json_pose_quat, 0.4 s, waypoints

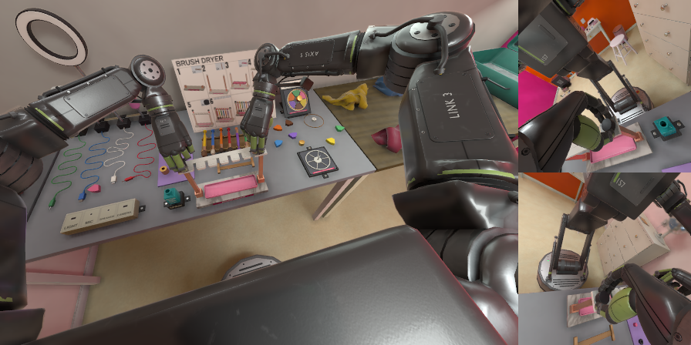R 442 -125 222, -1 0 -100, -81 58 0, 17, tips 15 30 124, 23 62 124, 6 64 125, -10 43 56, -22 42 51. L 439 118 226, -1 -2 -100, 99 12 -1, 18, tips 16 -30 124, 24 -63 125, 6 -64 125, -10 -43 56, -22 -42 51. Base. Head -16 56. Camera 93 -19 626, 53 -15 -83, -27 -96 0
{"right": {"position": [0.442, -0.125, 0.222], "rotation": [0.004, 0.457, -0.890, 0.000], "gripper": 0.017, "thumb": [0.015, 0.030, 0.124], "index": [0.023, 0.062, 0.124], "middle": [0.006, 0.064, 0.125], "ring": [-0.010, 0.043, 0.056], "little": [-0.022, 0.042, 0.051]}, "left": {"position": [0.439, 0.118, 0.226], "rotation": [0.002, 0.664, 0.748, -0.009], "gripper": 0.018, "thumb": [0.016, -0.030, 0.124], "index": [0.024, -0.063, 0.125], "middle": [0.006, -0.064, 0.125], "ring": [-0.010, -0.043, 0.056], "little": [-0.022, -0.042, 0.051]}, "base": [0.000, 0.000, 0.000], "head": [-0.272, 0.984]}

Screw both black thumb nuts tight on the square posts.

{"right": {"position": [0.442, -0.124, 0.222], "rotation": [0.002, 0.431, -0.902, 0.001], "gripper": 0.002, "thumb": [0.015, 0.049, 0.117], "index": [0.022, 0.054, 0.121], "middle": [0.006, 0.055, 0.121], "ring": [-0.011, 0.042, 0.056]}, "left": {"position": [0.440, 0.118, 0.225], "rotation": [0.000, 0.686, 0.728, -0.005], "gripper": 0.003, "thumb": [0.016, -0.042, 0.121], "index": [0.023, -0.057, 0.123], "middle": [0.006, -0.060, 0.124], "ring": [-0.010, -0.044, 0.056], "little": [-0.021, -0.042, 0.051]}}
